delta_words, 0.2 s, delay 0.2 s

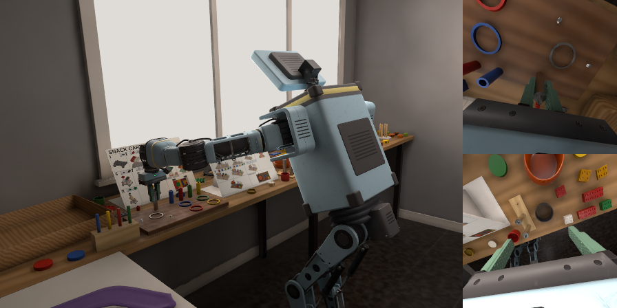R 350 384 1966, 0 100 0, 83 0 56, 110. L -352 505 1418, 1 100 0, -66 0 -75, 19. Base. Camera 584, -1 22 97, 100 4 0

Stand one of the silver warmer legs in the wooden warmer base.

R left 1 L left 1 away 1 tipaway 1 open 15 B500500500
